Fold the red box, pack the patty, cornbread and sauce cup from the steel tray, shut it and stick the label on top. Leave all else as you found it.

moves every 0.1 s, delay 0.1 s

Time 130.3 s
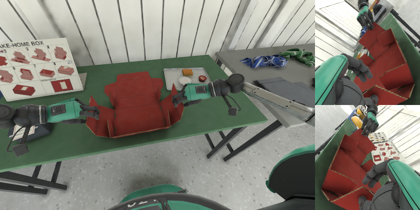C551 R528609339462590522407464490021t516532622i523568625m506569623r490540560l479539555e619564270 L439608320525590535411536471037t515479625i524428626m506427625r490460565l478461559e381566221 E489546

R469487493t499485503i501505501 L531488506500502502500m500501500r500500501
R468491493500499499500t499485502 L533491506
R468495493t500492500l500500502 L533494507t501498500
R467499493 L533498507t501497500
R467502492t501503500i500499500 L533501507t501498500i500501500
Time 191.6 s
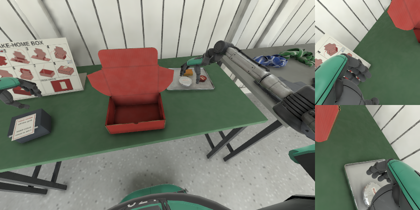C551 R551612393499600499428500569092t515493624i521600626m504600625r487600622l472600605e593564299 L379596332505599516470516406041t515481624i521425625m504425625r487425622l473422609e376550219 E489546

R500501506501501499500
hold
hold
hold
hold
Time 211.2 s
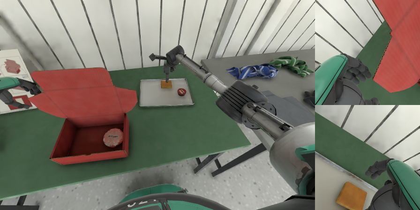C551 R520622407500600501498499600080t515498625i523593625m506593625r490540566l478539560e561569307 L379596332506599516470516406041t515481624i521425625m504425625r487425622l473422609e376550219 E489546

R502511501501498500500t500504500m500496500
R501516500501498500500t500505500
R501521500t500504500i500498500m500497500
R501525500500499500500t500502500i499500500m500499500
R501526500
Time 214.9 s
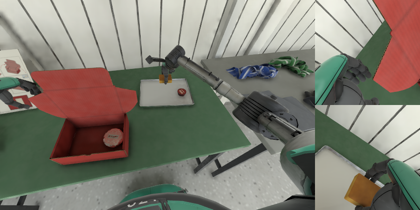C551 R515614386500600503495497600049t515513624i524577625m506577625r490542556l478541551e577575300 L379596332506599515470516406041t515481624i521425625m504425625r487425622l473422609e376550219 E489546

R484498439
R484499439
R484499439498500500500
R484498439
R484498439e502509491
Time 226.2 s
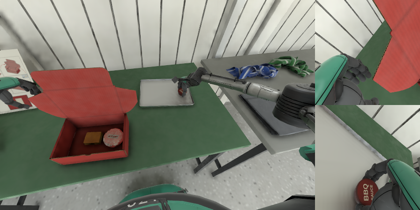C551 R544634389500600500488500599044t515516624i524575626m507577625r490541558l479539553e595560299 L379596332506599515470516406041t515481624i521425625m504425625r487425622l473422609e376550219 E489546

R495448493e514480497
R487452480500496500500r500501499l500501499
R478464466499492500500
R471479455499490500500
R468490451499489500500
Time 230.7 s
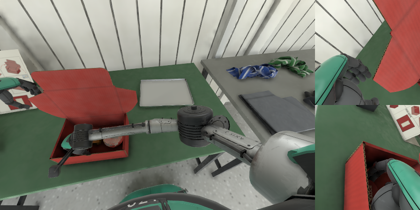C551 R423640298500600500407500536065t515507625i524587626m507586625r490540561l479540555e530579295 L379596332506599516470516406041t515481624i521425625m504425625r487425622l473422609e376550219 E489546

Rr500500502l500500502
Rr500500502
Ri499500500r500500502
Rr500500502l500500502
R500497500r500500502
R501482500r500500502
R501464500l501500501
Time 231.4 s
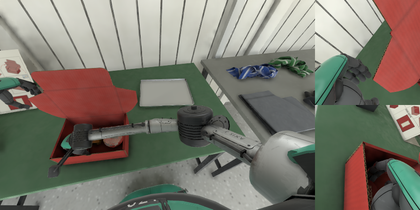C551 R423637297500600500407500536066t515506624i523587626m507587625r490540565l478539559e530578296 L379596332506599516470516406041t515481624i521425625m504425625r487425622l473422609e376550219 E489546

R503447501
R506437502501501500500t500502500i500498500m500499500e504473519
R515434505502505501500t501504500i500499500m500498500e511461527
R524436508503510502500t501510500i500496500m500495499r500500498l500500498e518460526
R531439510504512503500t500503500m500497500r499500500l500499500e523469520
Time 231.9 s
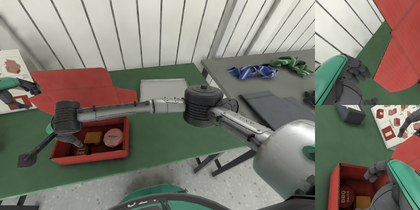C551 R429606300497600503410496542060t515510625i523585626m507584625r490540566l479539559e536564306 L379596332506599516470516406041t515481624i521425625m504425625r487425622l473422609e376550219 E489546

R534439511504513503500t500505500i500497500m500496500r500500499e523475515
R535439511504513503500t500499500m500499501r500500501l500500501e522477513
R534439512504513503500t500503500i500499500m500498500e520476511
R534439512504513502500t500510499i500495500m500495499r500501498l500501498
R534440513505513502500t500503500m500496500r500500501l500500501
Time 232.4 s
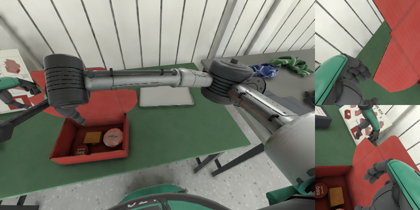C551 R446574306492599512422486561050t515516624i523581626m507580625r490540565l479539559e547551312 L379596332506599516470517406041t515481624i521425625m504425625r487425622l473422609e376550219 E489546

R534442516505513503500t500501500i500499500m500499500r500500501l500500501
R534445523505515504500t500505500i500497500m500496500r499500500l501500500
R533455537505516504500t499500500m500498500r499500500l501500500e523478503
R530467550506517504500t500503500i500496500m500497500r500500499
R526481560506517504500t500499500r500500501l500500501
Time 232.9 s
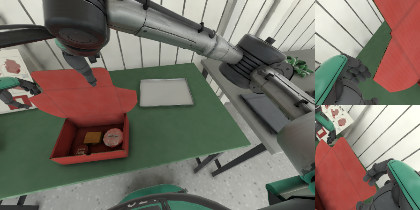C551 R461551318489597522440476576041t515520624i523577626m507575625r490540566l479539559e555542314 L379596332506599516470517406041t515481624i521425625m504425625r487425622l473422609e376550219 E489546

R522491564505517504500t500503500i500498500m500498500
R521496566505517505500t501511498i500494499m500495499r500500498l500500498
R520497566506517505500t500503500i500495500m500496500r501500500l501500500e515500498
R520497565507516505500t500503500i500497500m500498500e511499499
R518497561506515504500t499497501i500499500m500499501r500500501l500500501e507499499
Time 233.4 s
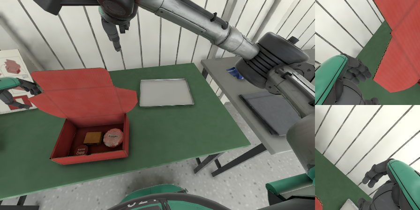C551 R474546355490593536470463588030t515526624i523570626m506571625r491540566l479539559e566541314 L379596332505599516470517406041t515481624i521425625m504425625r487425622l473422609e376550219 E489546

R514499547505511503500
R508498530504507502500t500498500m500499500
R504501513502504501500
hold
hold
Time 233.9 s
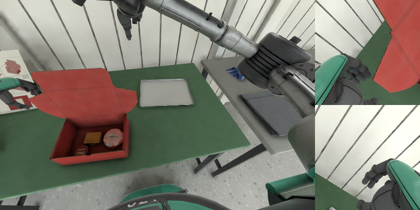C551 R478546370492591541482458589031t515524624i523570625m506570625r490540566l478539559e566541314 L379596332506599516470516406041t515481624i521425625m504425625r487425622l473422609e376551219 E489546

hold
hold
B499501500
R500499500 B497505499
B493511498
B489518496
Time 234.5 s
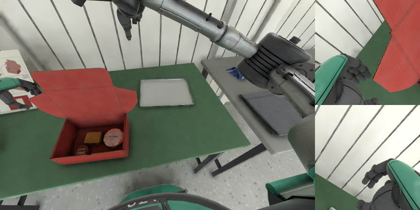C551 R478546370492591541482458589031t515524624i523570625m506570625r490540566l478539559e566541313 L379596332505599515470516406041t515481624i521425625m504425625r487425622l473422609e375550219 E489546

B485523495
B482528494
B479532494
B477536493
B475539492
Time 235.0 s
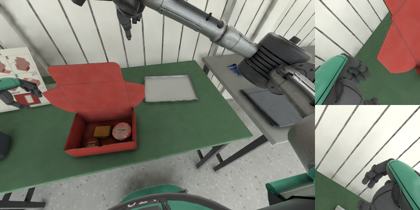C551 R478546370492591541482458589031t515524624i523570625m506570625r490540566l478539559e565541312 L379596332505599515470516406041t515481624i521425625m504425625r487425622l473422609e374550218 E489546

B474541492
B474542492
B474542492
B474541492
B475539492
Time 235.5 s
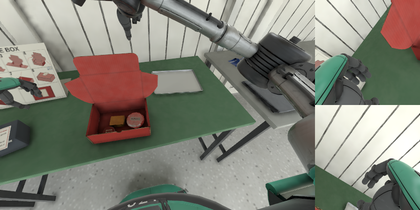C551 R478546370492591541482458589031t515524624i523570625m506570625r490540566l478539559e566541314 L379596332506599516470517406041t515481624i521425625m504425625r487425622l473422609e376551220 E489546

B477536493
B480532494
B482527495
B486522495
B489517496
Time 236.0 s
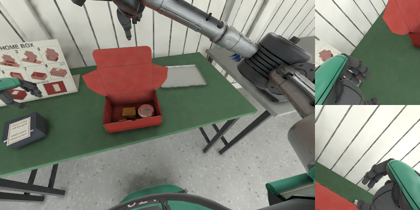C551 R478546370492591542482458589031t515524624i523570625m506570625r490540566l478539559e566541313 L380596332506599516470517406041t515481624i521425625m504425625r487425622l473422609e376551219 E489546

B493511498
hold
hold
hold
hold
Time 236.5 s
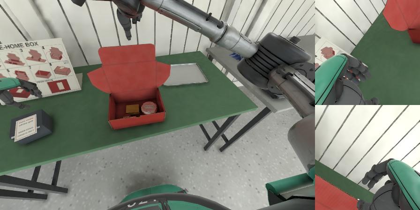C551 R478546370492591541482458589031t515524624i523570625m506570625r490540566l478539559e566541314 L379596332506599516470517406041t515481624i521425625m504425625r487425622l473422609e376551219 E489546

hold
hold
Lt500501500i500498500
Lt500507501i501490502m500495501r500505498l500501500
Lt500518502i502483502m500485502r501520487l502516496
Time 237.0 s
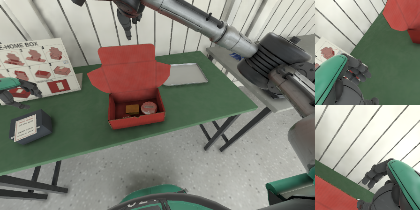C551 R478546370492591541482458589031t515524624i523570625m506570625r490540566l478539559e566541314 L379596332506599516470517406042t515482624i521424625m504425625r487425622l473422609e376551219 E489546

Lt500525500i502475500m501475501r502535464l506534481
Lt500523498i502479497m502475499r502529455l506537460
Lm502483498r502514463l503521457
Lt500507498r501502482l501506473
Ll500498488
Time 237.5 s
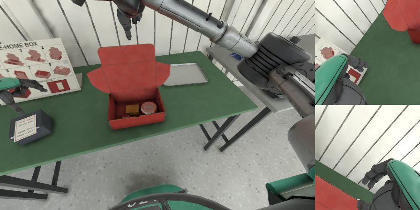C551 R478546370492591541482458589031t515524624i523570625m506570625r490540566l478539559e566541314 L379596332506599516470517406096t515510623i523395624m506395625r490461573l478463567e376551219 E489546

Lr500499495
Lr500500498l501500498
R500507502t500502500m500499500 Lr500499497l501500499
R499521506t501508499i500496500m500496499r500500499l500500499
R499531509t500502500i500499500m500499500r500501500l501500500
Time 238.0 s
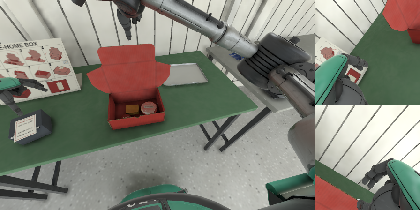C551 R478548371492591541482458589030t515525624i523570625m506569625r490540566l478539559e566543314 L379596332506599516470517406096t515513623i524395624m506394625r490460567l479461560e376551219 E489546

R499532510t500508498i500496499m500496499r500500499l501500499
R499529509t499497500i501500500m500501500r500500501l500500501
R499525508t500497501
R499517505i500501501
R500508502t500498501m500500501
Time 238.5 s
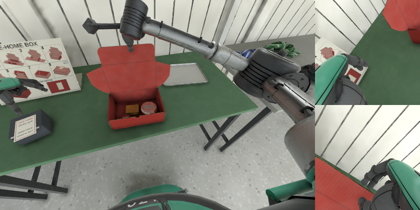C551 R477563375492591541482458589026t515527624i524567625m506568625r490540566l478539560e567550313 L379596332506599516470516406096t515513623i524395624m506394625r490460566l479461560e376550219 E489546

hold
hold
Rt500506500i500494500m500495500
Rm500494500
Rt500506500i500494500m500494500
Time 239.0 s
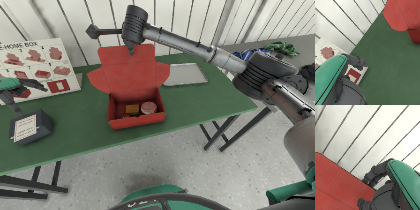C551 R477564375492591541482458589019t515529625i524564626m506564626r490540566l478539560e567550313 L379596332506599516470516406096t515513623i524395624m506394625r490460566l479461560e376551219 E489546

Rt500505500i500493500m500494500
Rt500505500i500494500m500494500
Rt500505500i500493500m500494500
R500500500t500505500i500493500m500494500
Rt500505499i500494499m500494499
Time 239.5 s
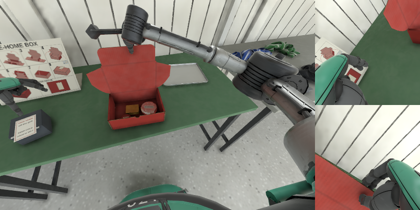C551 R477564376492591541482458589003t515537625i524555627m506555626r490540566l478539560e567550313 L379596332506599516470516406096t515513623i524395624m506394625r490460566l479461560e376551219 E489546

Rt500506500
Rt501509497i498493498m499497498r500500499l501500499
Rt502517493i497491496m499494496r500500497l501500497
Rt502524489i496486494m499490494
Rr500500497l501500497
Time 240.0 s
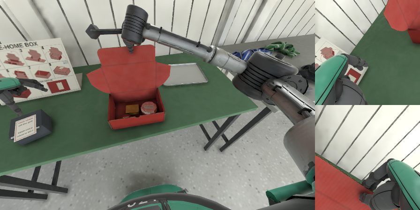C551 R477564375492591541482458589000t515539624i523552626m506553625r490540564l479539558e567550313 L379596332506599516470516406096t515513623i524395624m506394625r490460566l479461560e376551219 E489546

Rm499490495r500500497l501500497
R502500494505500501500r500500497e507500499 L502499501500498498500t500498501i500503501m500501500
R504503484514500503500r500500497l500500498e516507496 L506498505500496495500t500493502i500505502m500504501r500500498l500500499
R506507476521500505500r500500497l500500498e520515493 L510497507500494492500t500496501i500504501m500505500r500500499l499500500
R506512474523500505500 L511496508499493491500t500497501m500501500l499500500
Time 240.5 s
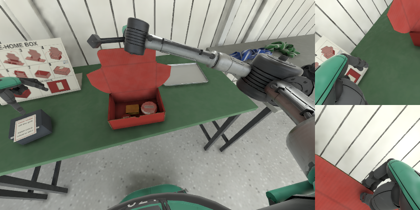C551 R478564371489582556483443580000t515539624i523552626m506553625r490540560l479539554e572553311 L382596334511598516476518405095t515508624i524398626m506397626r490460565l479461559e376552220 E489546

R506517476522500505500r500501497l500501498 L510496508499492491500t500494501i500503500m500501500l500500499
R505524479521500505500 L509497509500492491500t500498500i500497499m500502500r500500501l501500500
R505530483520500504500 L510499509500493491500t500496500i501497499m500505500
R504535487519501503500e503522490 L510499509499493491500
R502538492518501503500r499501499l500501499e498521492 L510498510499493491500t500496500i500503499m500505500
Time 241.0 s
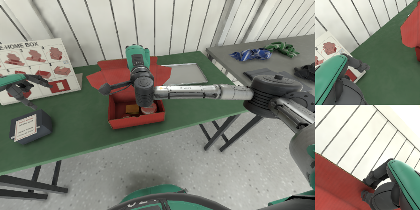C550 R480572360483553583489415552000t515543623i524555627m506555626r491541557l479540552e577564307 L387594338525595517492520402085t515503625i524404627m506401625r490460566l479461559e377554223 E489546

R501539497516501503500e495520492 L510497511500493491500i500503498m500505500
R501533500511500502500t501510496i499492497m500493497r500501500e494517494 L510498510500493491500t500496500i500504498m500505500
R501521502t500502499i500501500m500500501r501499501l500499501 L510496509500493492500t500497500i500499499m500505500
R500514503499500500500m500501500 L510498508499493491500t500497500i500504500m500505500
R500511504497500499500t500502499i499502500m500501500 L510497508499492491500t500497500m500505500
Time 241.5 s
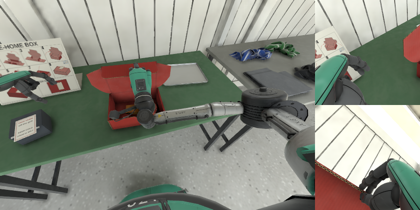C551 R481582359481537591492407536003t515539624i525556627m506557627r491541557l478541552e575570304 L392592342536591520506519402076t515498625i524407626m506408625r490460566l479461559e377556224 E489546

R499511504496500499500t500503499i499499500 L510498508499492491500t500497500m500505500
R499511505496500499500t500502499m500498499 L510498508500493491500t500497500i500504500m500504500
R499511505495500499500t500498499i499503499m499501499 L510498508500493491500t500497500i500504500m500505500
R499511505495500498500t500492499i500508498m499503497r499499502l500500503 L510498508499493491500t500497500i500504500
R499511506495500498500t500495499i500506498m500499497 L510498508499493491500t500497500i500504500m500505500
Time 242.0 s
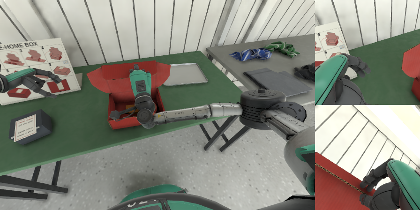C551 R480587360481542589491409542014t515535623i524563627m506565627r491540558l478540553e575571304 L399591346549584525524515404063t515494625i523415626m506416625r490460566l479461559e378559226 E489546

R499509506495501499500t500491500i500506497m500501498r499501505 L510498509500493492500t500497500i500504500
R500502502t500493501i500502498m501500498r500500504l500500502 L510497509500493492500t500492500i500504500m500505500
R502491495498500499500t500495501i500501500m500501498 L510497508500493491500t500497500i500505500
R503482490t500496501i500502501m501502499r500500502l500500502e507491502 L510498507499492491500t500493500i500505500m500505500
R504478487m500502499r500500502e507490503 L510498507499492491500t500497500i500505500
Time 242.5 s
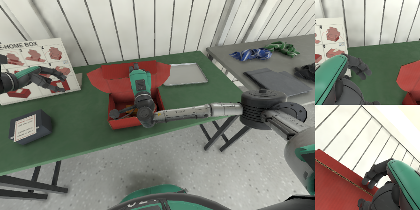C551 R481585359482546587490411545029t514525624i524569625m506569624r490540563l478540556e576570304 L404590350558575532538509408050t515487625i523422626m506422625r490460566l479461559e379561228 E489546

R506476486m500502500r500500502l501500502 L511497507500493491500t500496500i500505500m500505500
R510475486r500500502 L511499507500493491500t500496500i500505500
R511475487m500500501 L510498507500493491500t500496500i500506500m500505500
R512478488m500499501l500499501 L510498507499493492500t500495500
R508485491m500499501 L508498506499495494500t500495500
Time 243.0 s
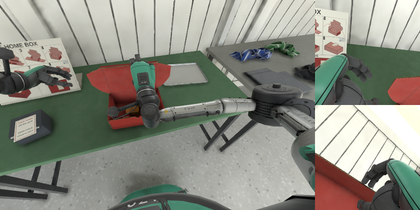C551 R485573352482547587490412546032t515524624i524570625m506571625r490540566l479540558e582566304 L410588355564566539550502414036t515481625i523430626m506429625r490460566l479461559e381564230 E489546

R504492496 L504499503500497497500t500496499i500502499m500502499
Lt500492498i500504499m500504499r500500498l500500498
Lt500498500i500499500m501500500r499500500l500500501
L500499500m500499500r500500501l500500501
R506495505496497499500e511489500 Lr500500501l500500501
